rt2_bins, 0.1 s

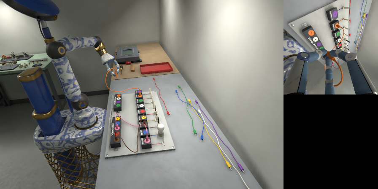R 296 171 229, 41 -40 -82, 49 -66 57, 14, tips 0 -23 147, 10 0 144, -13 0 145. Base. Camera 412 -934 702, 4 85 -52, 99 -9 -7

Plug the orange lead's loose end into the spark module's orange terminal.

0 128 128 106 124 127 130 235 128 128 128 128 128 128 128 128 128 128 128 128
